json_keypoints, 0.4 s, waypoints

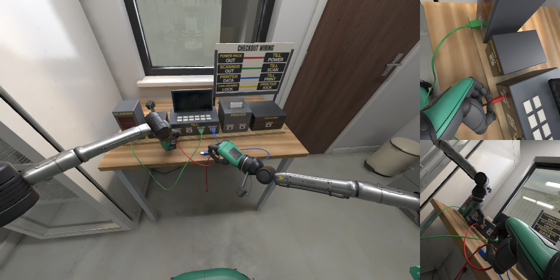R 525 -57 853, 53 51 -67, 48 47 74, 0, tips 17 38 107, 19 51 109, 7 45 64, -10 43 56, -22 42 51. L 656 82 842, 58 -60 -55, -7 -71 70, 0, tips 18 -39 105, 18 -55 110, 7 -45 63, -10 -43 56, -22 -42 51. Base. Head -6 34. Camera 150 -9 1283, 73 -8 -68, -10 -100 1
{"right": {"points": [461.1, -118.2, 933.4, 520.3, -61.4, 845.3, 529.9, -52.0, 860.1], "thumb": [17.3, 38.3, 107.4], "index": [19.1, 51.1, 108.6], "middle": [6.9, 45.3, 63.6], "ring": [-10.4, 43.2, 56.3], "little": [-21.6, 41.5, 51.2]}, "left": {"points": [586.1, 154.2, 907.8, 655.0, 74.7, 849.3, 656.5, 88.8, 835.2], "thumb": [18.5, -39.4, 104.5], "index": [18.4, -55.0, 109.6], "middle": [6.8, -44.6, 63.0], "ring": [-10.0, -43.2, 55.9], "little": [-21.9, -41.8, 50.7]}, "base": [0.0, 0.0, 0.000], "head": [-0.100, 0.602]}

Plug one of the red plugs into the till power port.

{"right": {"points": [461.5, -118.2, 933.8, 520.4, -61.5, 845.3, 530.4, -51.8, 860.7], "thumb": [18.3, 44.5, 104.2], "index": [20.2, 46.0, 105.4], "middle": [6.9, 45.4, 63.7], "ring": [-10.6, 43.3, 56.0], "little": [-21.1, 41.5, 51.5]}, "left": {"points": [582.8, 154.9, 907.7, 653.3, 76.0, 850.2, 654.8, 90.2, 836.1], "thumb": [19.5, -53.4, 96.5], "index": [22.4, -36.9, 96.6], "middle": [6.8, -44.4, 63.5], "ring": [-10.1, -43.4, 55.7], "little": [-21.6, -41.8, 50.7]}, "base": [0.1, -0.1, 0.000], "head": [-0.101, 0.602]}
